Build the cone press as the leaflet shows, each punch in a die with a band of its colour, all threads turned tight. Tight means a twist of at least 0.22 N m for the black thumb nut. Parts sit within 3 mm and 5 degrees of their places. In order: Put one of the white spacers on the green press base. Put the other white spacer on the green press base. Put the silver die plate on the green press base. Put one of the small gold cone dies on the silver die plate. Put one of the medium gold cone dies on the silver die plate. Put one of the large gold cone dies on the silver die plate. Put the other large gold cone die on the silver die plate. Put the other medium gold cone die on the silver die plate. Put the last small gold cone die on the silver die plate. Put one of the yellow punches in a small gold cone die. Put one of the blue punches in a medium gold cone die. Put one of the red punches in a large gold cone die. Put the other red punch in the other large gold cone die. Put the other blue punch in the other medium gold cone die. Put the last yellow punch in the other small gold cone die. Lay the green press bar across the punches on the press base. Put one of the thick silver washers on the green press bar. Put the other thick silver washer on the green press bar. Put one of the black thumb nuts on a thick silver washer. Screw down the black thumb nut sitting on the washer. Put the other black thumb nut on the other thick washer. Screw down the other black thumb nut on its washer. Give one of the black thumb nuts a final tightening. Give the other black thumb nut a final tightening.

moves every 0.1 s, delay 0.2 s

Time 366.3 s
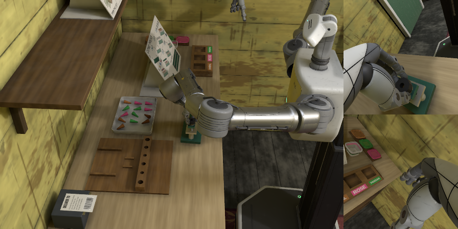C538 R585715738500600500469500595103t509490633i525612635m507613635r489613631e680676713 L521768584500600500422500438024t515470634i526429636m506430635r489456564e534695493

L501501499499521500500t502469488r500499498
Lt502469488r500499499
Lt502469488r500499499
Lt502469488
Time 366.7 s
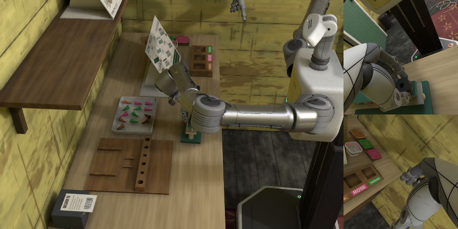C538 R585715738500600500469500595103t509490633i525612635m507613635r489613631e680676713 L521768585500600500403500477023t515470634i526429636m506431635r489454561e530700505

L501501499500504501500t502469488
L501501499500522501500t502469488e497500521
L501501499500538500500t502469488
L500501500499530500500t502469488
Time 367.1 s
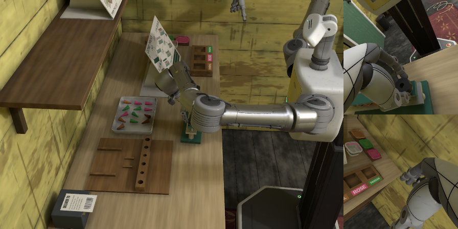C538 R585715738500600500469500595103t509490633i525612635m507613635r489613631e680676713 L521768584500600500402500482023t515470634i526430636m506431635r489454560e530700506

Lt502469488
Lt502469489
Lt501470489
L501501499500504500500t501469488
